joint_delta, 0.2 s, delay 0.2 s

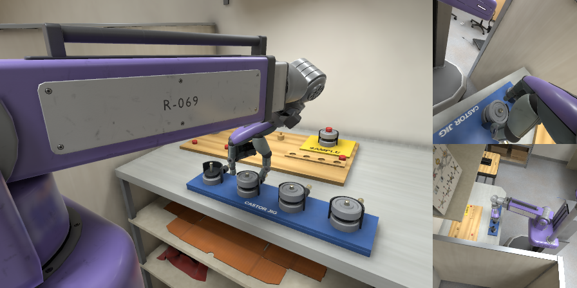R joints 16 85 25 31 -106 -122, 485 -37 75, 0 0 -100, -32 95 0, 29, tips 15 11 122, 15 78 123, 7 33 71, -8 29 65, -17 31 57. Torso joints 598. Base. Camera 28 -292 365, 75 54 -39, 57 -82 -7

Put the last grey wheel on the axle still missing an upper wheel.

R500506500501495504508t499497500i500508500m499504516r499502508l500501508 B500500500
